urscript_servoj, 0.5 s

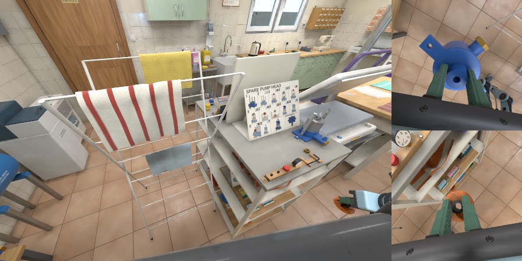R joints 95 126 -109 135 -125 51 46, 217 -551 94, 43 -19 -88, -43 -90 -1, 19. L joints 75 112 -88 122 -93 68 -141, 206 551 90, 0 0 -100, 48 -88 0, 31. Torso joints 512. Base. Head -8 40. Camera 105 -12 567, 76 -11 -64, -15 -99 0
servoj([1.6621, 2.2010, -1.9093, 2.3583, -2.1842, 0.8923, 0.8076]) # right
rq_move(212) # right
servoj([1.3026, 1.9626, -1.5335, 2.1257, -1.6261, 1.1804, -2.4677]) # left
rq_move(183) # left
set_torso([0.512])
set_base([0.000, 0.000, 0.0000])
set_head([-0.1477, 0.6987])

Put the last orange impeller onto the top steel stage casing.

servoj([1.6619, 2.2011, -1.9100, 2.3573, -2.1838, 0.8908, 0.8065]) # right
rq_move(254) # right
servoj([1.3034, 1.9643, -1.5304, 2.1279, -1.6248, 1.1837, -2.4673]) # left
rq_move(254) # left
set_base([-0.006, -0.070, 0.0446])
